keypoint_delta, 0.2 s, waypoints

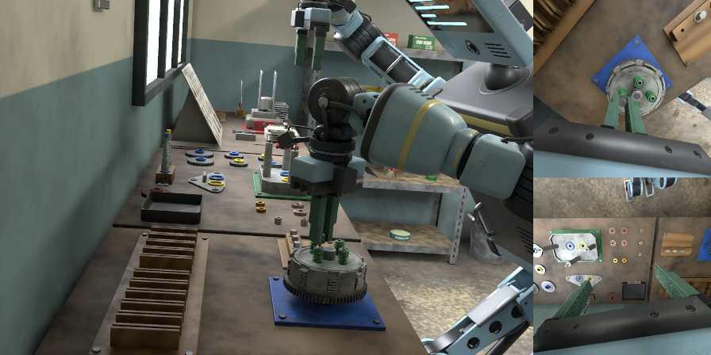R 101 72 1441, 0 100 0, 27 0 -96, 110. L 111 305 912, -1 100 1, 78 0 63, 12. Base. Camera 434, 2 24 97, 100 -8 0

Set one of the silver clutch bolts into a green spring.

L500503501492499493510500507 B500500500
